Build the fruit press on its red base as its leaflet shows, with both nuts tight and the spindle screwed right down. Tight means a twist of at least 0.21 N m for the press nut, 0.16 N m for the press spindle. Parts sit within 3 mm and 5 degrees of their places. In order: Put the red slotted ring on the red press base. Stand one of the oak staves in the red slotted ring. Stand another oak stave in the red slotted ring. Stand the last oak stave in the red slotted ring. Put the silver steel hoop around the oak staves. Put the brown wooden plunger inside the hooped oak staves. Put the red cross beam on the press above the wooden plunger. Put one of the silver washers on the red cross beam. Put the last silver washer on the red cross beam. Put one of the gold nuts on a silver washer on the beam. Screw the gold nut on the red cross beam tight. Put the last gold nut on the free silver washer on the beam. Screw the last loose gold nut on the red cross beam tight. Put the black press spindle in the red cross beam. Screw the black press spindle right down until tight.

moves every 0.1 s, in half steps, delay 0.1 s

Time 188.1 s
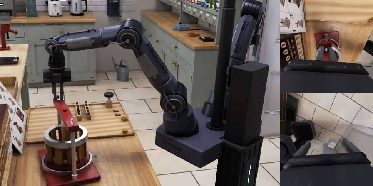C521 R657640759500600500573500569110e633562688 L418650605500600500597500523015e493574589

L504500498500500500509
hold
hold
L502492499
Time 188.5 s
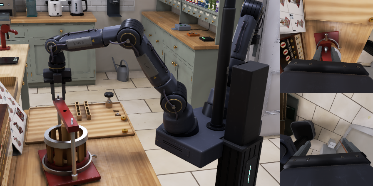C521 R658640759500600500573500569110e633562688 L418650605500600500597500523030e493574589

L502470499
L502446506
L509440529
L518456555
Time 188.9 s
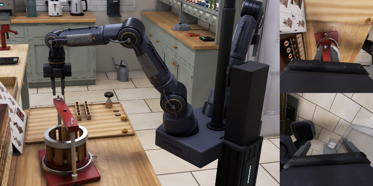C521 R657640759500600500573500569110e633562688 L418643606500600500597500523024e494574590

L525496576
L529534587
L533554590
L534556588
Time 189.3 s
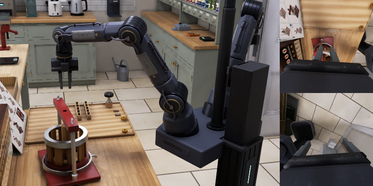C521 R658640759500600500573500569110e633562688 L424644623500600500597500523024e495572592

L536556589e483510518
L537554586502500499503
L540556587
L541554585
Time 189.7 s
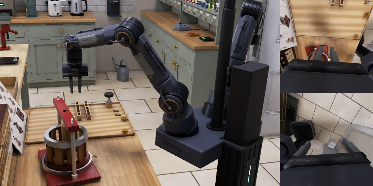C521 R658640759500600500573500569110e633563688 L431656641500600500597500523024e492574596

L544556586
L547556584500500500495
L547554583
L548554582
